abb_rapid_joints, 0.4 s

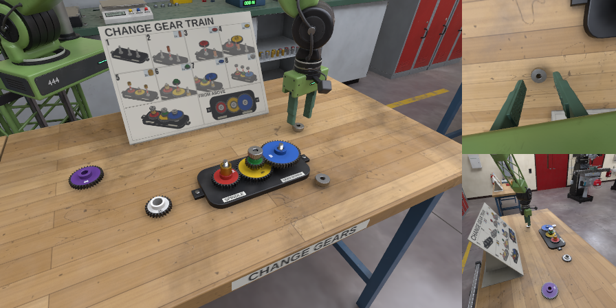R joints -9 51 95 0 34 38, 911 133 886, 0 0 -100, -49 -87 0, 51. Torso joints 707. Base. Camera 1047 -540 1279, -37 70 -61, 89 45 -2
MoveAbsJ [-8.9,51.2,95.1,-0.1,33.7,38.0], vmax, fine, tool0;
g_MoveTo 51.5;
Set_torso [707.4];
Set_base [0.0,0.0,0.0];

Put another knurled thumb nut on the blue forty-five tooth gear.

MoveAbsJ [-8.9,52.9,95.2,-0.1,31.7,38.3], vmax, fine, tool0;
g_MoveTo 41.7;
Set_base [0.1,0.0,0.0];
